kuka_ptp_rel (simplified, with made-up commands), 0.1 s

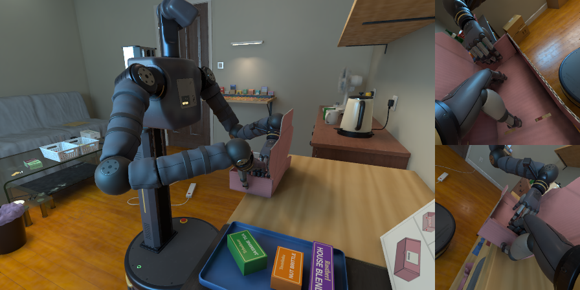R joints 28 46 -39 108 90 -66 -53, 427 -121 783, 1 21 -98, 3 98 21, 17, tips 16 35 122, 21 66 125, 4 67 126, -12 67 121, -28 65 109. L joints 27 17 -31 102 60 -89 -48, 449 33 765, 1 -3 -100, 2 100 -3, 96, tips 14 12 122, 21 -106 124, 5 -104 125, -12 -107 121, -28 -103 103. Torso joints 619. Base. Camera 631 -799 1154, -41 86 -31, 91 43 -1

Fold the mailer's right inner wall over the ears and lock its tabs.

R: PTP_REL {A1 -1.33, A2 -0.06, A3 1.16, A4 -0.78, A5 2.48, A6 0.56, A7 -2.61}
R: GRIP(1.0)
R: SET_thumb({thumb_x 0.1, thumb_y 2.1, thumb_z -1.1})
R: SET_ring({ring_x -0.1, ring_y -1.1, ring_z 0.1})
